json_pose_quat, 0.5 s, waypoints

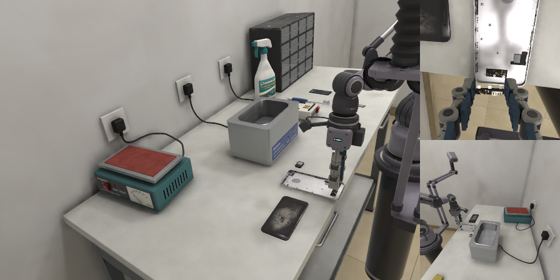R 129 213 53, -1 11 -99, 6 -99 -11, 36. Camera -37 858 536, 58 -66 -48, -79 -60 -13
{"arm": {"position": [0.129, 0.213, 0.053], "rotation": [0.053, -0.998, -0.032, 0.001], "gripper": 0.036}}

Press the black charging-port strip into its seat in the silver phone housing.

{"arm": {"position": [0.130, 0.211, 0.033], "rotation": [0.059, -0.998, -0.023, 0.001], "gripper": 0.034}}
